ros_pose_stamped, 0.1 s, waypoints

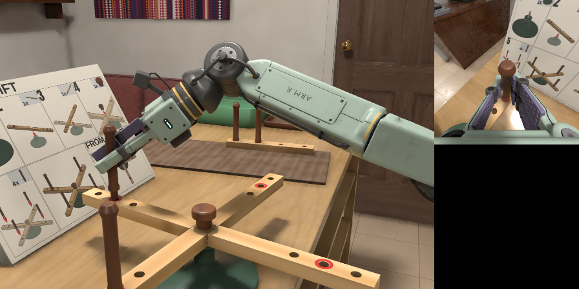R 730 557 159, 56 59 -58, 74 -68 1, 14. Base. Camera 172 966 400, 60 -74 -31, -78 -63 0
pose: {position: {x: 0.7295, y: 0.5568, z: 0.1588}, orientation: {x: -0.812, y: -0.359, z: -0.423, w: 0.179}}
gripper: {position: 0.0137}
base: {forward: 0.0000, left: 0.0000, turn_left: 0.000}

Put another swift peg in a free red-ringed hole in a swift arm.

pose: {position: {x: 0.7297, y: 0.5567, z: 0.1553}, orientation: {x: -0.813, y: -0.355, z: -0.421, w: 0.186}}
gripper: {position: 0.0001}
base: {forward: 0.0007, left: -0.0001, turn_left: 0.000}
